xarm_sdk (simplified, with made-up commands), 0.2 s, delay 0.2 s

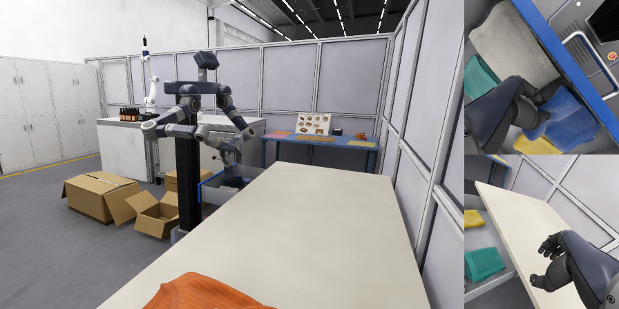R 406 -285 964, 14 24 -96, 75 60 26, 44, tips 15 17 124, 21 77 125, 4 76 125, -12 77 122, -27 79 109. L 239 37 726, 6 77 -64, -9 64 76, 2, tips 16 -33 125, 21 -51 124, 8 -51 126, -12 -47 122, -28 -49 109. Base. Camera 1019 -1448 1346, -45 86 -25, 88 47 1
right.set_servo_cartesian([406.2, -284.9, 963.7, 164.9, -5.8, 130.2])
right.set_gripper_position(392)
right.move_thumb(15.2, 17.1, 124.5)
right.move_index(21.0, 76.5, 125.1)
right.move_middle(4.0, 76.3, 125.3)
right.move_ring(-12.2, 77.0, 121.7)
right.move_little(-27.3, 78.7, 109.3)
left.set_servo_cartesian([238.8, 36.7, 725.9, 129.8, 6.0, -179.3])
left.set_gripper_position(21)
left.move_thumb(15.5, -33.3, 124.9)
left.move_index(21.1, -50.6, 124.4)
left.move_middle(8.1, -50.6, 125.7)
left.move_ring(-12.3, -47.2, 121.7)
left.move_little(-27.5, -48.8, 109.3)
base.move(0.0, 0.0, 0.0)

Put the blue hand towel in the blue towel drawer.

right.set_servo_cartesian([406.2, -285.0, 963.6, 164.9, -5.8, 130.2])
right.set_gripper_position(391)
right.move_thumb(15.1, 16.4, 124.7)
right.move_index(21.0, 77.0, 125.0)
right.move_middle(4.0, 76.3, 125.2)
right.move_ring(-12.2, 77.1, 121.7)
right.move_little(-27.3, 78.8, 109.3)
left.set_servo_cartesian([238.5, 36.0, 726.6, 129.7, 6.0, -179.3])
left.set_gripper_position(220)
left.move_thumb(15.1, -25.0, 123.7)
left.move_index(21.2, -69.3, 124.8)
left.move_middle(4.3, -65.8, 124.7)
left.move_ring(-12.9, -66.7, 122.1)
left.move_little(-27.7, -67.8, 109.5)
base.move(0.0, -0.1, 0.0)
